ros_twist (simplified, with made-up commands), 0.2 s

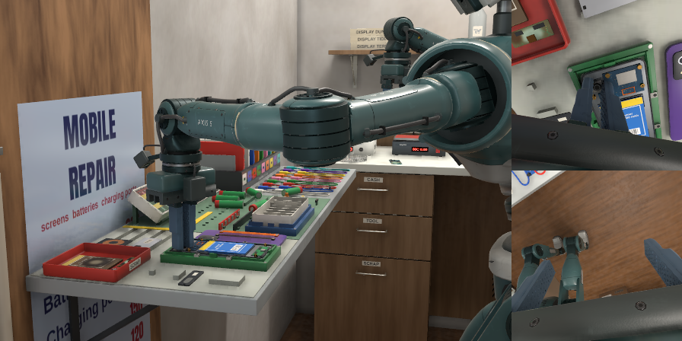R 346 -348 1101, 1 0 -100, 0 -100 0, 110. L 446 429 934, 0 1 -100, -26 -96 -1, 11. Base. Camera -188 1239 1230, 51 -84 -17, -86 -52 -1

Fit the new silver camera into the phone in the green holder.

right_twist: {linear: {x: 0.000, y: 0.000, z: 0.000}, angular: {x: 0.00, y: 0.00, z: 0.00}}
right_gripper: {position: 0.110}
left_twist: {linear: {x: 0.001, y: 0.001, z: 0.010}, angular: {x: 0.00, y: 0.00, z: 0.00}}
left_gripper: {position: 0.016}
cmd_vel: {linear: {x: 0.000, y: 0.000}, angular: {z: 0.00}}
